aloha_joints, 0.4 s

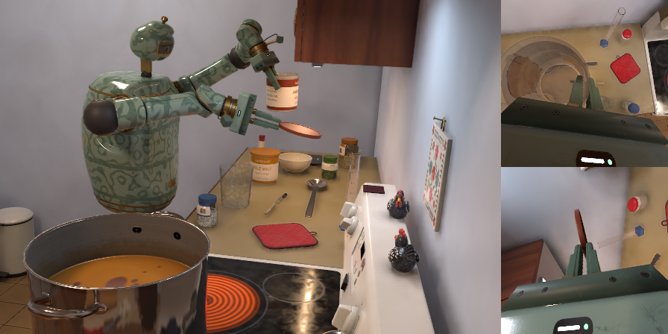R joints 122 70 -104 122 53 -50 -10, 577 -281 361, 95 19 -26, -25 -4 -97, 9. L joints 128 29 -83 96 -124 112 16, 504 95 421, 55 -9 -83, -26 -96 -7, 8. Torso joints 370. Base. Camera 850 -1705 635, -23 94 -27, 97 24 4
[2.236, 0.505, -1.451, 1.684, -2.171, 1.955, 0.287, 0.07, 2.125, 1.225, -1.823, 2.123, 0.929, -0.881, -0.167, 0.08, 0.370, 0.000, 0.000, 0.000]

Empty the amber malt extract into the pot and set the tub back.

[2.254, 0.507, -1.451, 1.691, -2.169, 1.958, 0.290, 0.00, 1.998, 1.240, -1.656, 2.133, 0.960, -0.925, -0.210, 0.00, 0.352, 0.000, 0.000, 0.000]
